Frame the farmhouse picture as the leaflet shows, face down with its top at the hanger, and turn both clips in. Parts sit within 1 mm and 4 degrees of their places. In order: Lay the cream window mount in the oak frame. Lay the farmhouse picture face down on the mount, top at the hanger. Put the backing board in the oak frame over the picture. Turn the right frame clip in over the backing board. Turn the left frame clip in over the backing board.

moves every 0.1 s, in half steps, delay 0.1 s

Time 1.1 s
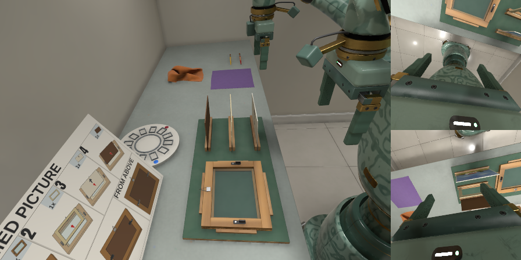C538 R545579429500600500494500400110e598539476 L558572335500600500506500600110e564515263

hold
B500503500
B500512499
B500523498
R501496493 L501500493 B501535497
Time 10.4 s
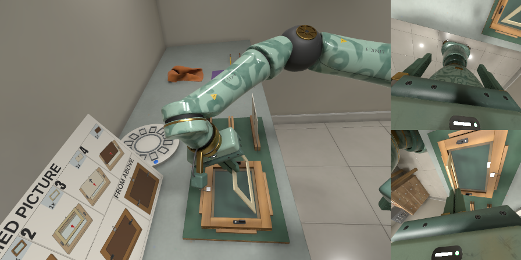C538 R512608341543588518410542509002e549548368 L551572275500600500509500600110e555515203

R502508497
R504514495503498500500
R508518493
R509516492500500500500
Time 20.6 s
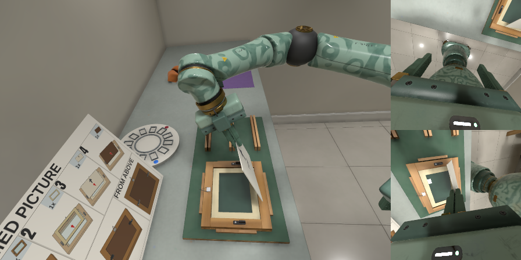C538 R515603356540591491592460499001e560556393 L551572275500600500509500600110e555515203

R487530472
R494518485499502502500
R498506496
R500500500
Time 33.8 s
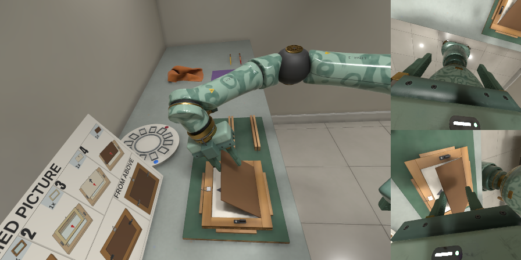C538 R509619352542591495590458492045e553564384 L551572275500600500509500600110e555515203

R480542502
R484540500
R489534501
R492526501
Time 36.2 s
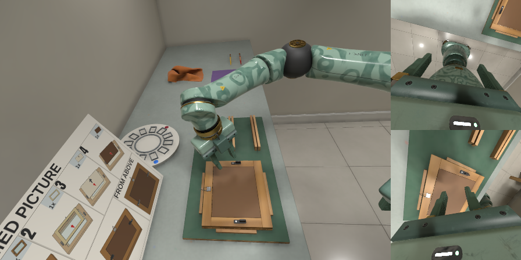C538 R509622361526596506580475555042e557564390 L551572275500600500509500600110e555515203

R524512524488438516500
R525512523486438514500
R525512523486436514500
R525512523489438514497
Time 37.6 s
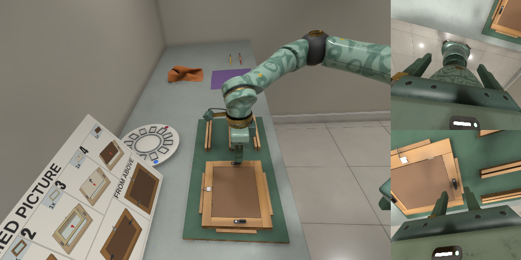C538 R518627371500600500510500600039e578566411 L551572275500600500509500600110e555515203

R500538500
R500534500500500500461
R502520501
hold
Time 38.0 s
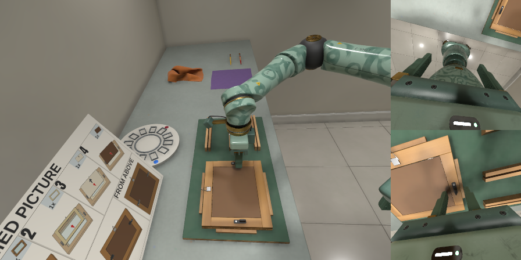C538 R518634371500600500510500600031e578569410 L551572275500600500509500600110e555515203

hold
R500500500500502500500
R500500497500520500500
R499500494500540500500
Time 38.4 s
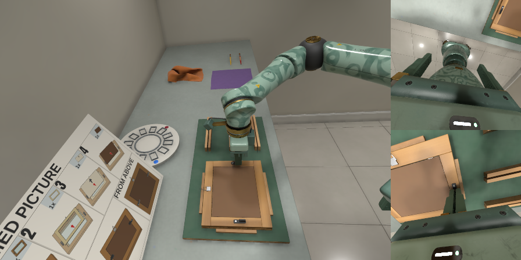C538 R518635370500600500512500599003e578570410 L551572275500600500509500600110e556515203

R498500493500560500500
R496500492500572500500
R495500491500580500500
R493500492502584501500
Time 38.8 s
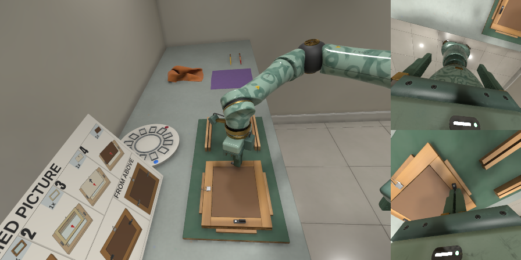C538 R517635369500600500555500584003e577572410 L551572275500600500509500600110e555515203

R492500494502584501500
R492500494502580501500
R492500497502574501500
R493500499502568501500
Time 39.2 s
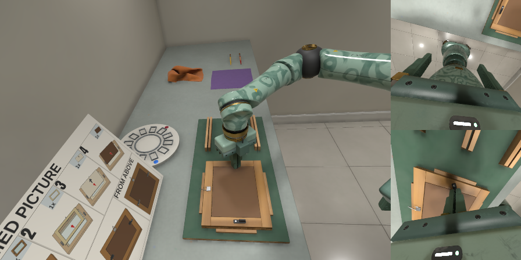C538 R515635367500600500592500538003e575575408 L551572275500600500509500600110e555515203

R493500499502560501500
R494500501502552501500
R496500502502540501500
R497500500502534501500
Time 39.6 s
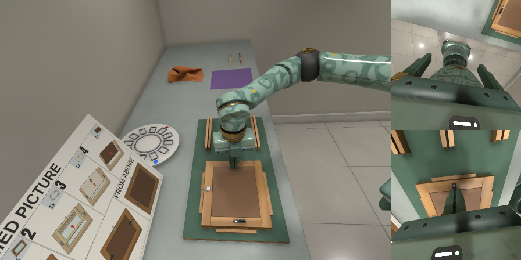C538 R514635367500600500600500498003e574577407 L551572275500600500509500600110e555515203

R499500502500526500500
R502500501501518498500
hold
hold
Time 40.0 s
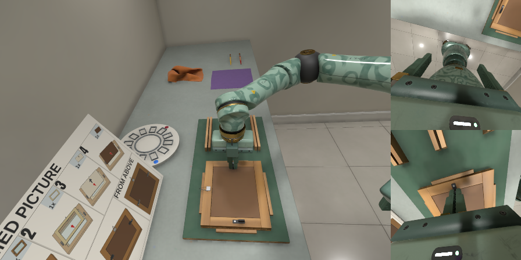C538 R513635367500600500599500484004e574578407 L551572275500600500509500600110e555515203

R502500501500504500522
hold
R502498501
hold
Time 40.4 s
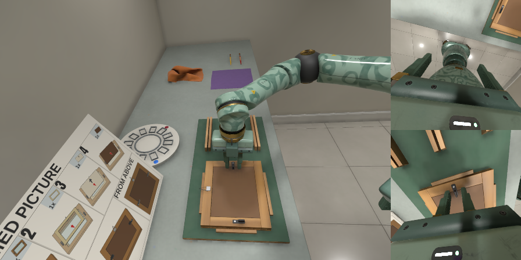C538 R514635367500600500598500482026e574578407 L551572275500600500509500600110e555515203

R501494498502502501508
R501478498
R501460496500496500507
R500452480500478500500
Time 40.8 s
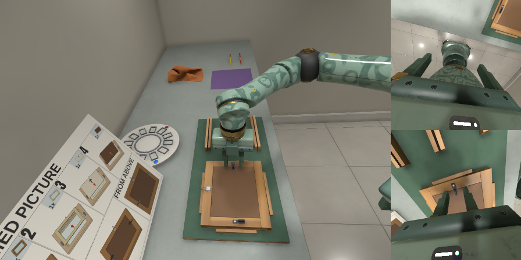C538 R514632367500600500598500482041e574577407 L551572275500600500509500600110e555515203

R501456460500458500500
R499472443500440500500
R499490433500430500500
R500500429498426499500
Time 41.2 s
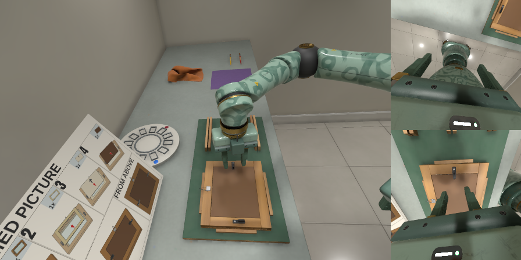C538 R513625358500600500599500515041e571572405 L551572275500600500509500600110e555515203

R500498429498426499500
R500498429500426500500
R500498429500426500500
R500500429500426500500
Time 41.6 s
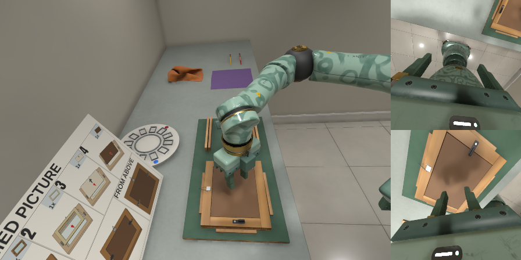C538 R513625343500600500576500565041e563570398 L551572275500600500509500600110e555515203

R500500429500424500500
R500498429500424500500
R501500434500430500500
R500508449497446500500
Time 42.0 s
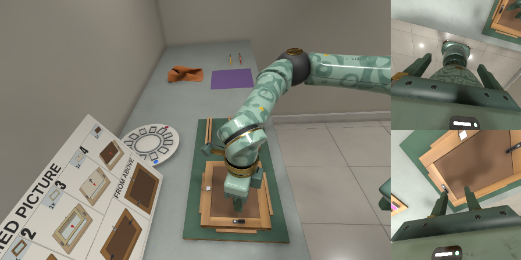C538 R513625328500600501531499595041e556568388 L551572275500600500509500600110e555515203

R500516467497466500500
R501512486500484500500
R501504496
hold
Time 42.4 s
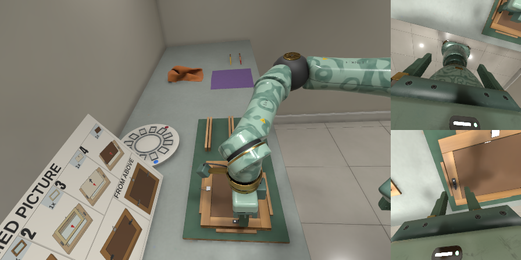C538 R513628322500600500509500600041e553568383 L551572275500600500509500600110e555515203

hold
hold
hold
R500514500
R499528502500502500500
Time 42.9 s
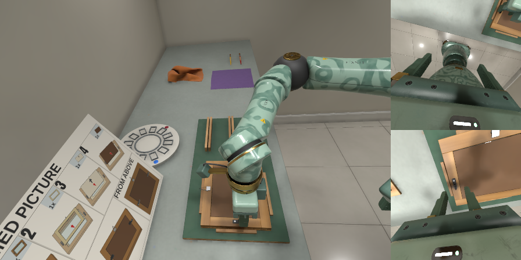C538 R513628322500600500509500600041e553568383 L551572275500600500509500600110e555515203

R497536500
R498532499500502500460
R500520500
hold
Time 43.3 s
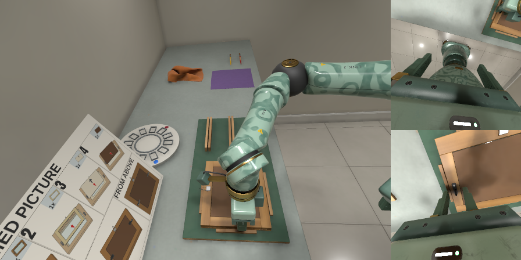C538 R513635322500600500511500599017e552572382 L551572275500600500509500600110e555515203

hold
R502500501500498500500
R500500503500482500500
R501500506500462500500
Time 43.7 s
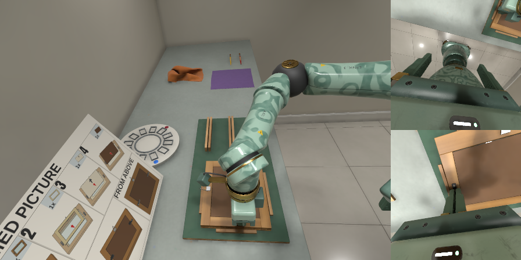C538 R513635322500600500509500600003e553573382 L551572275500600500509500600110e556515203

R500500510500440500500
R499500512500426500500
R497500513500418500500
R496500512500416500500
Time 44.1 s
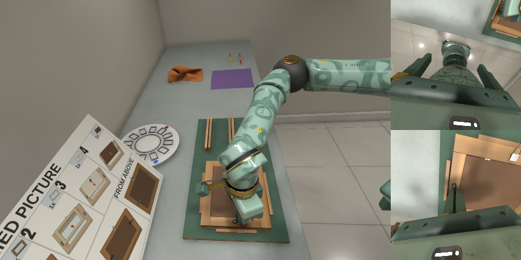C538 R512635324500600500463500593003e553570383 L551572275500600500509500600110e555515203

R494500511500418500500
R493500509500420500500
R492500507500426500500
R493500505500432500500
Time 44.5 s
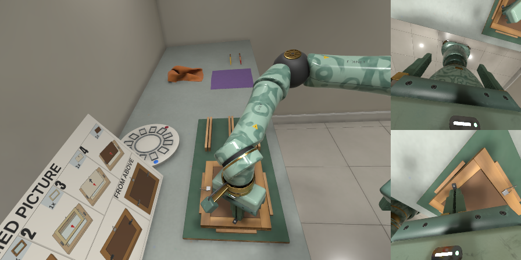C538 R511635326500600500417500556003e553567383 L551572275500600500509500600110e555515203

R495500503502442501500
R495500503500450500500
R496500502500458500500
R497500500500466500500
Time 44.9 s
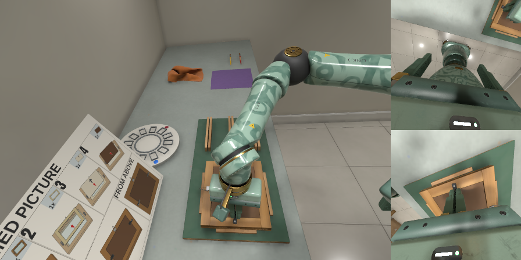C538 R509635326500600500402500519003e553564383 L551572275500600500509500600110e555515203

R499500502500476500500
R500500500500482500500
hold
hold
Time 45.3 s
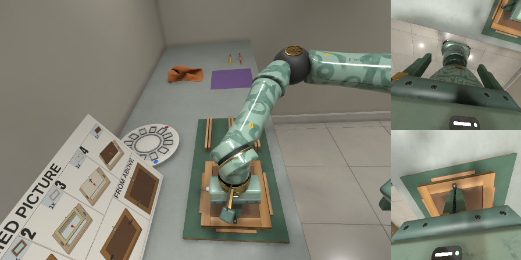C538 R509635326500600500400500505003e552564382 L551572275500600500509500600110e555515203

hold
R500500500502494501522
hold
R500500500500496500500
hold
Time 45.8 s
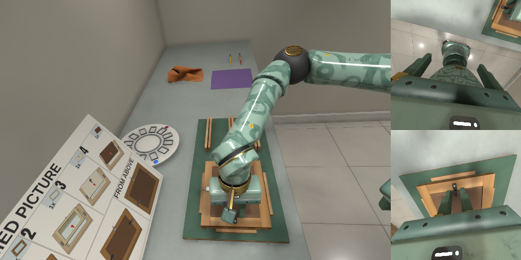C538 R509636326500600500400500503025e552564382 L551572275500600500509500600110e555515203

R502488501
R503472500
R501452498500500500527
R501432498
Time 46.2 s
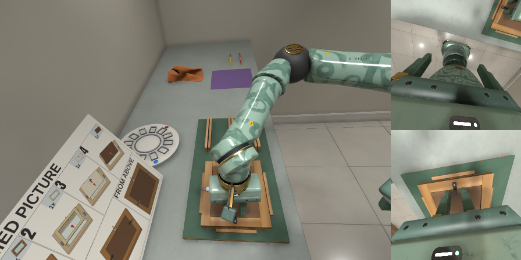C538 R509633326500600500400500502025e553562382 L551572275500600500509500600110e555515203

R500416500500500500540
R502406501500500500536
R502410501500500500540
R501424498500500500521
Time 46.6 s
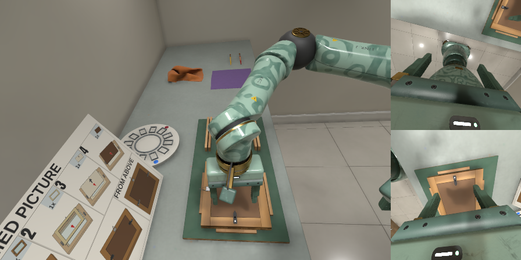C538 R509616326500600500400500502089e554553383 L551572275500600500509500600110e555515203

R500450500
R500476500
hold
hold
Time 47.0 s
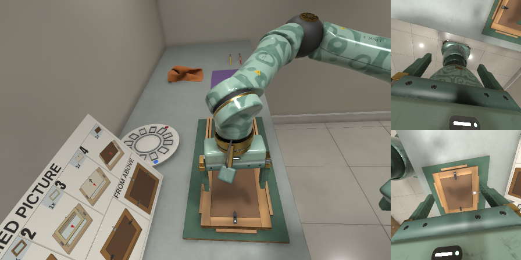C538 R509605326500600500400500502110e555546383 L551572275500600500509500600110e555515203

hold
hold
hold
hold
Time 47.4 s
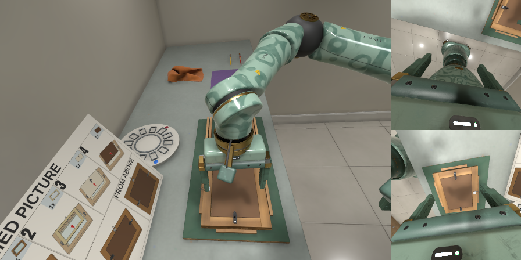C538 R509605326500600500400500502110e555546383 L551572275500600500509500600110e555515203

hold
hold
hold
hold
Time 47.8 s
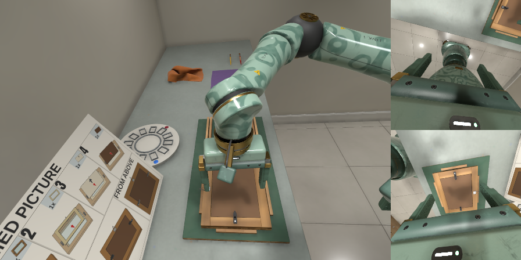C538 R509605326500600500400500502110e555546383 L551572275500600500509500600110e555515203

done
